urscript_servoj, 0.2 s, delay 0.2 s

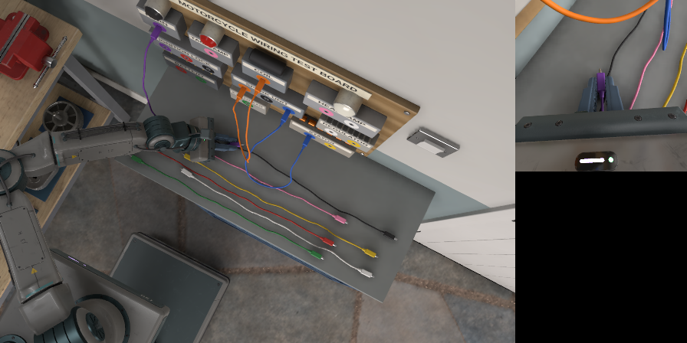R joints -58 87 -72 107 70 25 29, 621 -70 18, 37 -66 -66, -88 -48 -1, 12. Torso joints 617. Base. Camera 398 -256 1335, 14 7 -99, 45 -89 0
servoj([-1.0096, 1.5184, -1.2523, 1.8654, 1.2290, 0.4345, 0.4998])
rq_move(228)
set_torso([0.617])
set_base([0.000, 0.000, 0.0000])

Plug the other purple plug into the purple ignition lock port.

servoj([-1.0126, 1.5039, -1.2606, 1.8749, 1.2218, 0.4376, 0.4918])
rq_move(255)
set_base([0.000, 0.000, 0.0002])
